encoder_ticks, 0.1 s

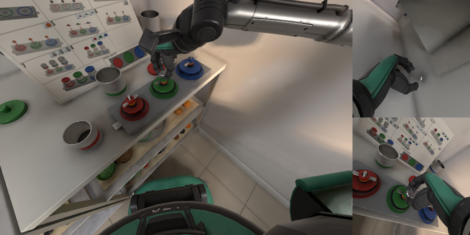R joints 111 46 -90 123 65 -65 53, 497 -23 92, 6 4 -100, 86 51 7, 19, tips 15 30 124, 24 64 125, 6 64 124, -10 42 57, -22 42 51. L joints 99 54 -78 41 110 -65 -68, 683 481 50, 16 14 -98, -70 72 -1, 38, tips 15 -20 124, 23 -73 125, 6 -73 125, -10 -40 66, -22 -39 60. Torso joints 153. Base. Camera 181 -12 354, 49 -10 -87, -14 -99 3
3307,2568,1029,3445,2789,1313,2652,19,15,30,124,24,64,125,6,64,124,-10,42,57,-22,42,51,3177,2657,1160,2520,3304,1308,1273,38,15,-20,124,23,-73,125,6,-73,125,-10,-40,66,-22,-39,60,153,0,0,2048

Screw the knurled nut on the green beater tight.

3327,2470,1017,3447,2697,1094,2985,4,17,46,118,22,55,123,6,58,122,-11,43,56,-21,41,52,3180,2658,1160,2522,3302,1307,1275,38,15,-20,124,23,-74,125,6,-74,125,-9,-40,66,-21,-38,60,152,0,0,2048
